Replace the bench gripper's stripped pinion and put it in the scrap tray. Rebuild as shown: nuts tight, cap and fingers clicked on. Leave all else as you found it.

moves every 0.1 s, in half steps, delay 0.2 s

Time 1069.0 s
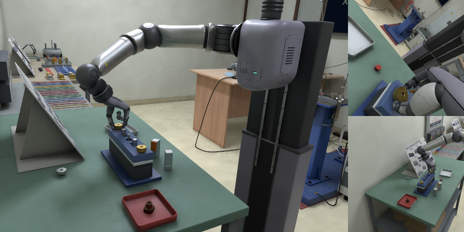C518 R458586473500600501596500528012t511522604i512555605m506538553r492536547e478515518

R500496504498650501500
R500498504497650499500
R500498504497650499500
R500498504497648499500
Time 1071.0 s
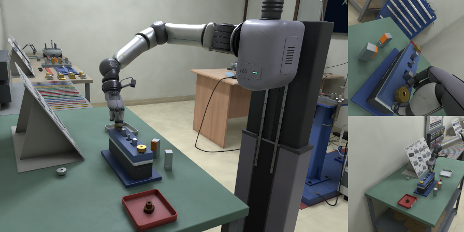C518 R458586474499600501550501414019t512519604i512562606m506538553r492536547e485512546

R503498497499352498500
R504498498500352500500i501500500
R502498499500352500500
R502498499500354500500
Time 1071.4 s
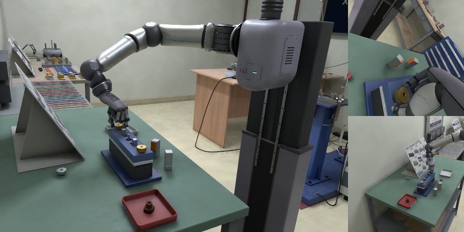C518 R458586474500600499599500485020t511518604i512563606m506538553r492536547e479514527

R502498499503354501500i500499500m500500502r500499502
R502498499503354501500e499494442
R500498500503352501500
R500498500501352502500
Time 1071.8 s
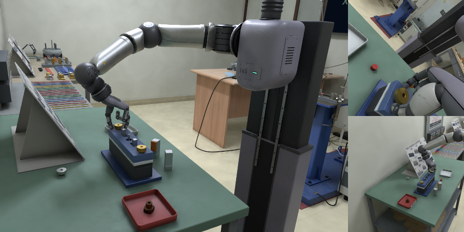C518 R458586474500600499580500560020t511518604i513562605m506537554r492535548e479513513

R500498500501352502500
R502498499500354500500
R502498499500354500500m500499502r500500501
R504496498500354500500t501499500m500499504r500499504
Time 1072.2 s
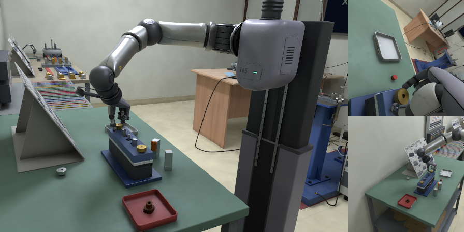C518 R457586474500600499513501599020t511518604i513562605m506538554r492535548e479509511

R504496498501354502500m500500505r500499505
R504498498501354502500m500500505r500499505e503474564
R504498498501354502500m500500504
R504498498500354500500r500500502
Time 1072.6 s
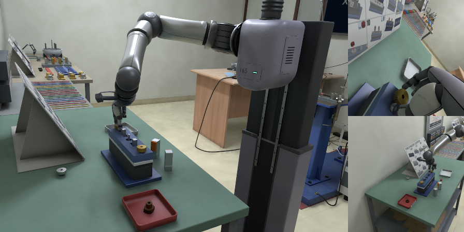C518 R457586474500600500447500584020t512517604i513562605m506537560r492534553e479504518

R504498498500352500500
R506498498500352500500
R506498498501352502500e536504620
R506498498501354502500
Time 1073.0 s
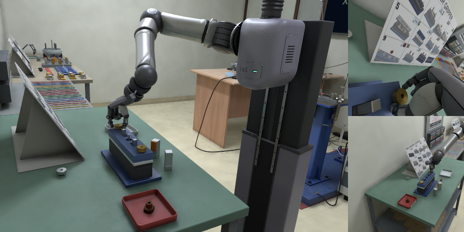C518 R457586474501600500401501511020t512517604i512562606m506537562r492534555e481501533

R504498498499360503500
R504498498499398503500
R502498499499440503500
R501498497
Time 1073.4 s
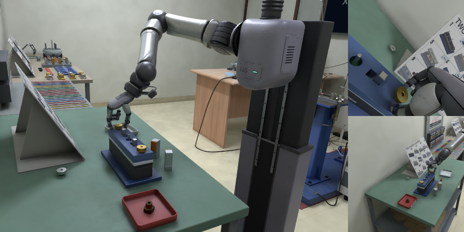C518 R458586474500600500414501449020t512517604i513562605m506537562r492534555e487502549

hold
hold
hold
R500498500500502500500t500504500i500495500
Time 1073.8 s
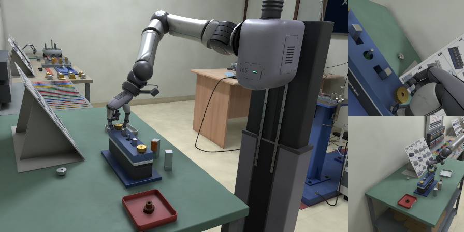C518 R458586474500600500420500440020t512517604i513562605m506537562r492534555e488502551

R502500499500504500500i500494500
R502500499500506500500t500504500i500494500
R502500499500508500500t500503501i500494500
R502500499500508500500t500503500i500499499
R502500499500508500500t500501500i500495499
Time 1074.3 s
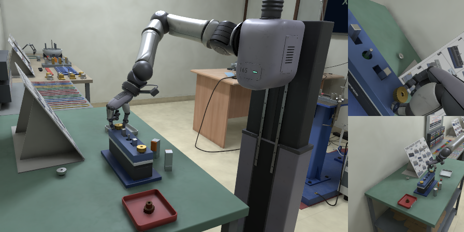C518 R458586474500600500418500442014t512521604i512557606m506537562r492534555e488502550

R502500499500510500500t501507498i502490497m500500499r500500499
R502498499500518500500t501512497i502485496m500500497r500500497
R502498499500552500500t502515496i503483495e485502470
R502498499500592500500t502515496m500500497
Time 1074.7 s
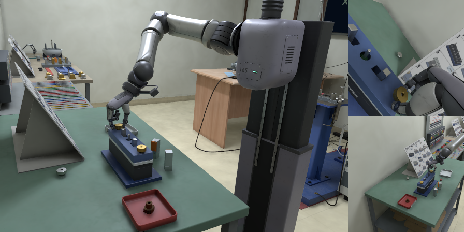C518 R458586474500600500416500446012t512522604i513556605m506537561r492534555e487502550

R504498498500624500500t502516495i502482494m500500497r500500498
R504498498500638500500i502483494r500500498
R504498498501644502500t503517495m500500497r500500498e466504384
R502498499501644502500r500500498
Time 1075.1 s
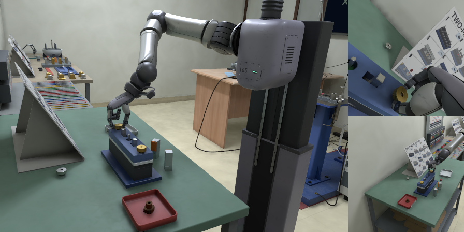C518 R458586474501600500401501490012t512522604i512555605m506537557r492534552e483501538

R502498499501646502500
R501498497500646500500t503517495m500500498r500500498
R501498497500646500500
R501498497502646499500
